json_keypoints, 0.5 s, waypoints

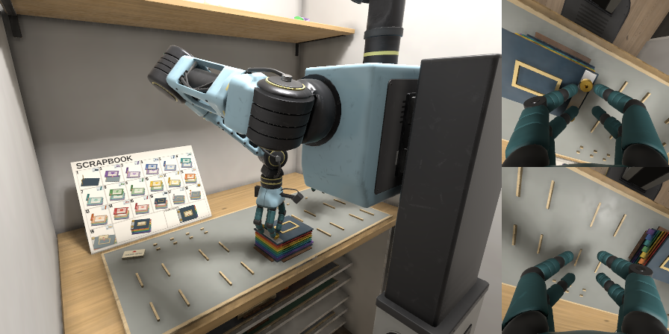R 358 -224 142, 0 0 -100, -38 92 0, 32, tips 19 -24 131, 19 24 131, -19 24 131, -19 -24 131. L 289 70 100, 1 1 -100, -43 90 0, 21, tips 19 19 131, 19 -18 131, -19 -18 131, -19 18 131. Base. Camera -256 520 501, 78 -55 -29, -58 -82 -1
{"right": {"points": [357.6, -224.4, 262.0, 367.5, -248.4, 142.0, 347.7, -200.4, 142.0], "thumb": [18.6, -23.9, 131.3], "index": [18.6, 24.1, 130.7], "middle": [-18.6, 24.0, 130.9], "ring": [-18.6, -23.6, 131.1]}, "left": {"points": [287.9, 69.0, 220.3, 280.8, 88.5, 100.4, 298.2, 51.8, 100.3], "thumb": [18.9, 18.9, 131.0], "index": [18.6, -17.9, 130.7], "middle": [-18.6, -17.8, 130.7], "ring": [-18.6, 17.7, 130.8]}, "base": [0.0, 0.0, 0.000]}

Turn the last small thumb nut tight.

{"right": {"points": [357.0, -223.9, 262.1, 366.9, -248.0, 142.2, 347.1, -200.2, 142.1], "thumb": [18.8, -23.7, 131.4], "index": [18.6, 24.2, 130.6], "middle": [-18.6, 24.4, 131.0], "ring": [-18.6, -23.9, 131.2]}, "left": {"points": [270.2, 73.2, 221.9, 246.6, 76.8, 102.2, 290.4, 85.0, 102.1], "thumb": [18.9, 20.2, 131.3], "index": [18.6, -20.6, 131.0], "middle": [-18.6, -20.1, 131.2], "ring": [-18.6, 20.0, 131.3]}, "base": [0.1, 0.0, 0.000]}
